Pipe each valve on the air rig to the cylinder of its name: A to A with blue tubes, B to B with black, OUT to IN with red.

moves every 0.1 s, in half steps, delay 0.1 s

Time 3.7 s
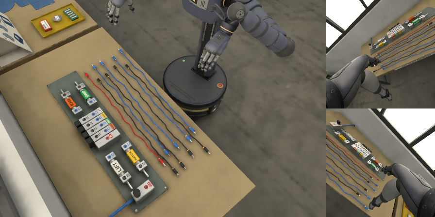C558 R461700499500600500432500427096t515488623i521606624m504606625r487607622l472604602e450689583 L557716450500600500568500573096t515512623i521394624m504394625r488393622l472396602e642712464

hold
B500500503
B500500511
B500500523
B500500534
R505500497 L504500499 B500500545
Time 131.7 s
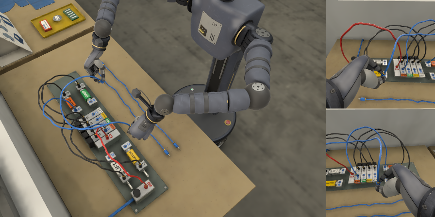C558 R434734430530584454405522478000t516536624i516558626m507545563r490543556l478542551e452693538 L470736372465583543550478584000t517463624i516442626m506455562r490457556l478458551e581684378

R458538447488520525500e504516453 L415546455480482517500
R460552450488520525500e505522452 L420556459478482518500t503471487i506530485
R466570458489518522500 L434574466480484517500
R474586470489516520500 L452590473482486515500e448550524
R483596483492512516500 L471596484488490514500
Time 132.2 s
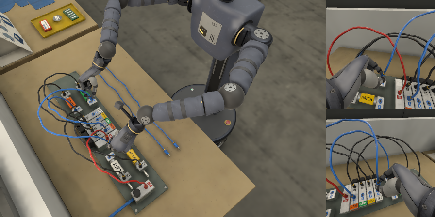C558 R424749417505582443400501493000t515536624i516558626m507545563r490543556l478542551e454701526 L451753361448582523539499592000t517463624i516442626m506455562r490457556l478458551e564695385

R491592491494508512500 L487592492491492511500
R496570498496506508500t503526489i505473487 L497572495493494507500
R499542498497504507500t503523491i505475489 L499544498t502475489i505528487
R500518500498502504500t502515495i503483494m500500499l500500499 L500518500497498502500t501483493i504520492l500500499
Rt502514495i503485494 Lt500487495i502516494
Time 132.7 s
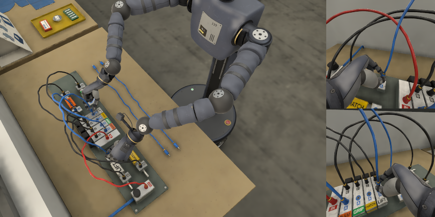C558 R422765415496580440400494498001t515536624i516558626m507545563r490543556l478542551e456712523 L448768360442580517535506594000t516463624i518442626m506455562r490457556l478458551e560706387

Li501516494
Rt501514495i502484494 Lt502487496
hold
hold
Lt504485495
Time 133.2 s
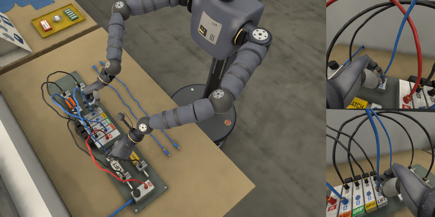C558 R422765415496580440400494498001t515536624i516558626m507545562r490543556l478542550e455712523 L449768360442580516534506594001t514465624i517442626m506455562r490457556l478458550e560706387

hold
hold
hold
R500502503t502516495i503483494m500500501l501500501 L496502501t502484495i502517494
R501506504 L490504502
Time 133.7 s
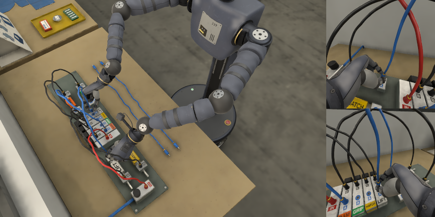C558 R422765415496580440400494498001t515536624i516558626m507545562r490543556l478542550e455712523 L448768360442580516534506594001t516465624i516442626m506455562r490457556l478458550e560706387

R502512503i503482493e502498499 L489510505t502483494e484500509
R501514502t501516494 L492512503
R500514500 L498514501
R503514500 L504516499
R503510500 L507512500
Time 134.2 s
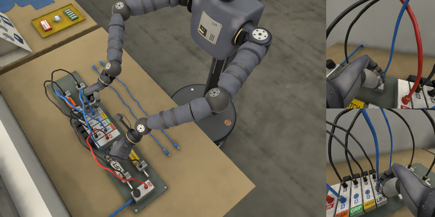C558 R422769416496580440400494498001t515535624i516558626m507545563r490543556l478542551e456713523 L447771360442580516534506594001t515464624i516442626m506455562r490457556l478458550e558708389

R501508502 L509508499t502482493i503519492
Lt502479492i504523490
Lt503476490i505526488
Rt502520493i504480492 Lt503473488i505528486
Rt502523491i504476490 L503506498t503470486i504531484
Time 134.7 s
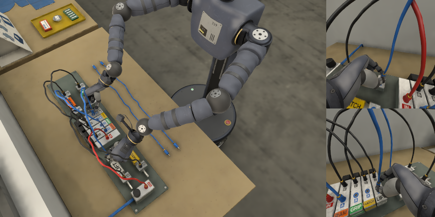C558 R423769416496580439400494498001t515535624i517558626m507545563r490543556l478542551e456713523 L448772360441579516534506594000t516464624i517442626m506455562r490457556l478458550e559708388

R499502498t503526489i504473487 Lt504467484i506534482
R499500498500504500500t502519493i499480492m500500499 L502506499500498497500t505464481i507537479
R500504497501510502500t504523491i501477489 L503510500499492498500t505463480i507538478
R503508498501516502500t504520493i503480492 L504512502499486498500
R505510497501518502500t504522492i504478491 L506514501499486498500i508538477
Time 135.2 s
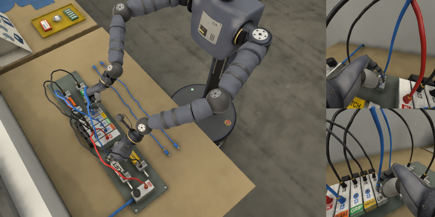C558 R423770416492580440400493505001t515536624i517557626m507545562r490543556l478542551e456714521 L448772360441579513530507595000t516463624i516442626m506455562r490457556l478458550e558708389

R505510497501516502500t504526489i504475488m500500501 L503516500499488498500
R505516497501514502500t505529487i506471486 L503522500497488500500
R502522496501514502500t505532485i507467483 L504528502497488500500
R502530496502512503500t505536482i508464480 L504536502497488500500
R504536495502512503500t505538480i508463478 L501542502496490498500
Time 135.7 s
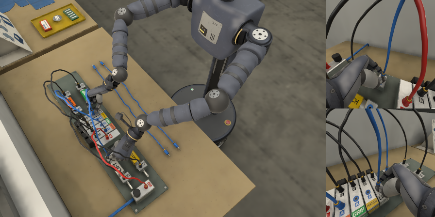C558 R423771416482579442402490518000t516536624i516557626m507545563r490543556l478542551e459717517 L448773360438578504519510598000t517463624i516442626m506455562r490457556l478458550e557711390

R502538496502510503500t504537480 L501544502498492497500
R502536496503506500500i508462477 L501546502499494496500
R499536496t503536481
hold
L494534499
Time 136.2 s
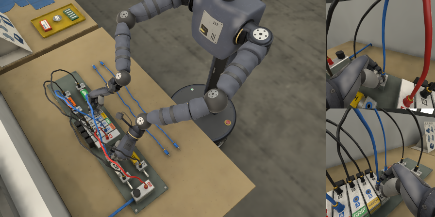C558 R423772416476578442403488523000t517538624i516559626m507545563r490543556l478542551e460719514 L449775360438578499515513598000t519461623i516441626m506455562r490457556l478458550e556713391

hold
hold
hold
R498522497503500493500e500498500 L496522498505500494500
R496510498503500490500e497490502 L496512498508500494500
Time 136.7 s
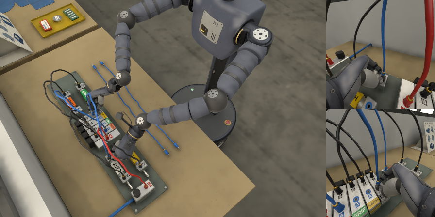C558 R423772416477578442403489523000t517538624i516559626m507545563r490543556l478542551e460718514 L449775360438578500515512598000t519461623i516441626m506455562r490457556l478458550e556713391

R496500498501500492500e496490508 L496500498509500496500
R497492500500500493500 L498492497509500496500
R498490501500500493500 L498490497
R498492501t504534483i507464480 Lt503468484i508537480
Rt505535481i507463479 Lt503466483i508538479
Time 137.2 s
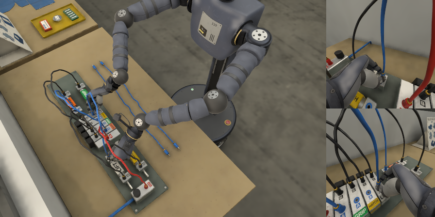C558 R423772415482580443403494523000t515537624i516558626m507545563r490543556l478542551e459717515 L449774360440580504515506599000t517462624i516441626m506455562r490457556l478458550e557711390

Rt506537480i508462478 Lt504464480i508539477
hold
hold
hold
Rt506535481i508464479 Lt504465482i508537479
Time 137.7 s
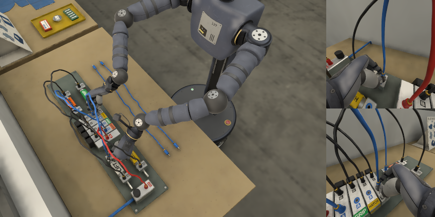C558 R423772415482580443403494523000t515537624i516558626m507545563r490543556l478542551e459717515 L449774360440580504515506599000t517463624i516442626m506455562r490457556l478458550e557711390

R501496502t503518493i504481493 L500496500t502482493i503519493
R501500502t500499500i500501500 L500498500t500501500i500499500
Rt500498500i499502500 L500500500t500502500i500498500
Rt500498500i497503500 Lt500503500i500497500
Rt500497500i498503500 Lt500503500i500497500
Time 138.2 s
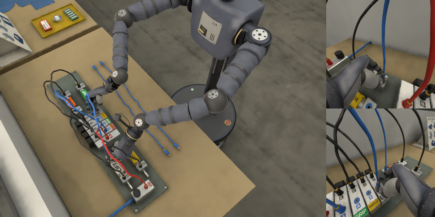C558 R423771415482580442403494523004t515534624i516560626m507545563r490543556l478542551e459717515 L448774360440580504515506599004t517466624i516439626m506455562r490457556l478458550e557711390

R501502502t500496500i499504499m500499503r500498502l500499502 L503500500t500504500i500497500m500501503r500502502l501501502
R504488509t500497500i500502499m500498504r500499504l501498503 L510486500t499503500i500498499m500501504r500501504l501502505
R507468520501498502500t500499500m499499507r500497504l501498506 L520466501i500500499m500501508r500502507l500501504e519470479
R510446539507496503500r500499505l500499503e479462539 L539442507497504495500t499500500l501502504e539448468
R516434557512494504500r500500504e476450553 L560430516495506489500t499500500m500500503r500500504l501501504e559438459
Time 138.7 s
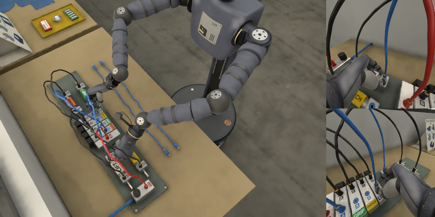C558 R424765420482581444403493522008t515531624i515564625m506543569r490540561l479540556e457713520 L453768360441581504516507598007t516469624i516437625m506457570r490459562l478460555e561705386

R517438573521488505500i500499500m500500502r500500504l500500502e477450565 L578434528490510482500m500500502r500500502l501501504e567436460
R519454579526484506500m500500502r500500502e481454567 L588448538486514476500m500500502r500500502e563438468
R517466583531482505500m500500502r500500502 L590460544485514472500r500500502e562440476
R516474582532482507500m500500502r500500502l500500502 L588468545485514472500m500500502r500500502l500500501e550448484
R512480580533482509500m500500502 L582474543484516470500m500500502r500501501
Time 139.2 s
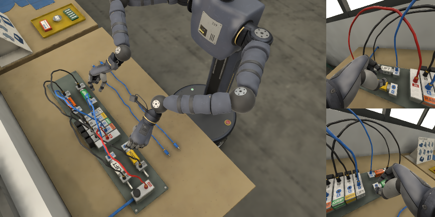C558 R429753441483590461401484506007t515531624i516563626m506543572r490541565l478540558e452701537 L475755370458591499528514595007t516469624i516437625m506457572r490459565l479461559e578689378

R511488575535480507500m500500502l501500501 L575482537484516470500m500500502
R505494570533480506500 L567492529484516470500
R501502568532482507500 L559498525484516470500e517470500
R497506566532482507500 L552504522484514470500e511470502
R496510564533482509500 L548508520485514472500e507478503
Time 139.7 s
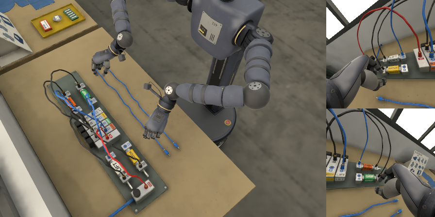C558 R430752461481597486404479483007t515531624i516563626m506543574r490540566l479540559e452695551 L494753377483598488545519587007t515469624i516437625m506457574r490460566l478461559e584681378

R494514561533482509500 L545514515485516472500e501484504
R494518558532482507500 L542516512485516472500
R491522557532482507500 L539520510483514473500
R489524557532480507500e506492530 L535522507483514473500e491504501
R488524555532480507500 L532526504484514470500e493514497
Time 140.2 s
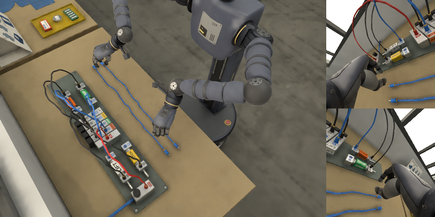C558 R427757477474596511410480460007t515531624i516563626m506543574r490540566l479540559e454693560 L506757380505597474561517577007t515469624i516437625m506457574r490460566l478461559e584679378

R488526555530482508500 L532528504484514470500e487518499
R488530555531482510500 L531530505483516473500e487520499
R488530555533482509500 L530528504483516473500e489526498
R488528555532482507500 L531530503485514472500e495530496
R486528554530482508500 L531530503485514472500e495532496
